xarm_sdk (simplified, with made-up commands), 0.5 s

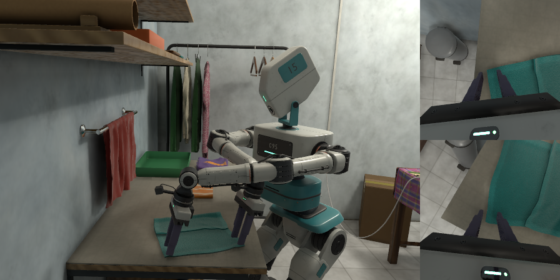R 432 130 757, 23 -11 -97, -20 -98 6, 40. L 674 55 756, 21 -14 -97, -34 -94 6, 40. Base. Camera 1151 977 1349, -56 -81 -20, -83 56 3
right.set_servo_cartesian([431.7, 130.4, 757.2, 176.4, -14.1, -10.6])
right.set_gripper_position(268)
left.set_servo_cartesian([673.5, 55.5, 756.3, 176.3, -13.9, -19.3])
left.set_gripper_position(268)
base.move(0.0, 0.0, 0.0)

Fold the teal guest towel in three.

right.set_servo_cartesian([432.5, 132.8, 745.5, 176.5, -14.2, -10.6])
left.set_servo_cartesian([673.9, 55.7, 745.9, 176.4, -14.0, -19.3])
